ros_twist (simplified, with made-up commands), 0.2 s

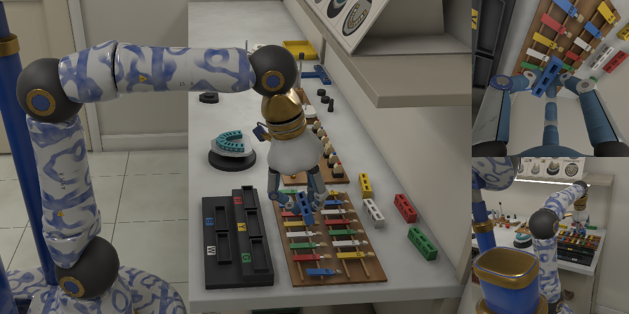R 452 -7 90, 29 1 -96, 96 3 30, 10, tips 0 -22 146, 6 5 145, -6 5 145. Base. Camera 285 -687 596, 5 85 -52, 100 -6 0

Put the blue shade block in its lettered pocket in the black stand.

twist: {linear: {x: -0.224, y: 0.087, z: -0.022}, angular: {x: -0.01, y: 0.44, z: 0.00}}
gripper: {position: 0.000}
thumb: {thumb_x: 0.000, thumb_y: 0.000, thumb_z: 0.000}
index: {index_x: 0.000, index_y: 0.000, index_z: 0.000}
middle: {middle_x: 0.000, middle_y: 0.000, middle_z: 0.000}
cmd_vel: {linear: {x: 0.000, y: 0.000}, angular: {z: 0.00}}
